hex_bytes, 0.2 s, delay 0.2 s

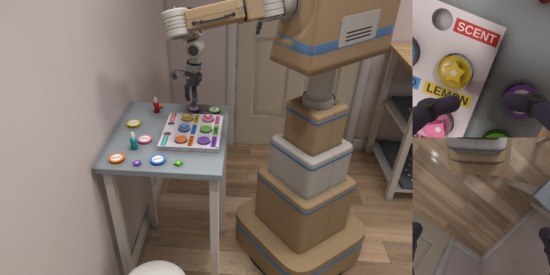R 267 463 1553, 0 100 0, -85 0 -53, 126, tips 0 -74 146, 0 74 147. L -81 713 1354, -13 99 -5, -29 1 96, 41, tips 0 29 130, 0 -29 131. Base. Camera 1559, -1 54 84, 100 2 0

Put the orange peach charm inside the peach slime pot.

8008008008008008000008008008008008008009309C385982B86075CAAD800800800800800800800800800
